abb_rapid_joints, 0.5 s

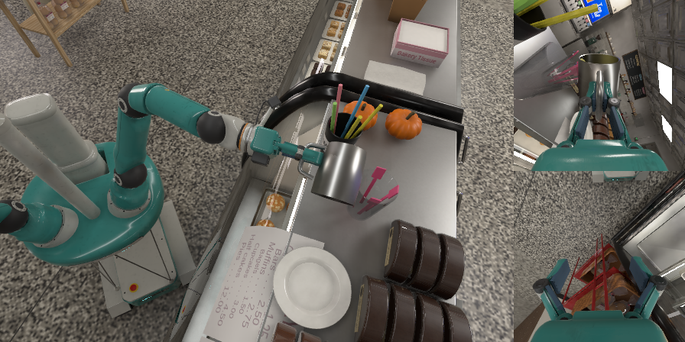R joints -13 28 69 -20 88 14, 525 -197 1069, 0 0 -100, 0 100 0, 96. L joints 23 -4 76 -80 20 -56, 472 620 1398, 70 71 0, 31 -31 90, 8. Torso joints 483. Camera 729 349 1912, -46 24 -85, 43 90 3
T_ROB_R: MoveAbsJ [-12.5,27.8,68.6,-19.6,88.2,14.0], vmax, fine, tool0;
T_ROB_R: g_MoveTo 96.0;
T_ROB_L: MoveAbsJ [23.1,-4.4,75.9,-80.5,20.0,-55.8], vmax, fine, tool0;
T_ROB_L: g_MoveTo 7.7;
Set_torso [482.7];

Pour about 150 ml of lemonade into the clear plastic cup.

T_ROB_R: MoveAbsJ [-12.5,27.8,68.7,-19.5,88.1,13.9], vmax, fine, tool0;
T_ROB_L: MoveAbsJ [23.6,-4.6,76.0,-80.6,19.5,-49.7], vmax, fine, tool0;
T_ROB_L: g_MoveTo 0.4;
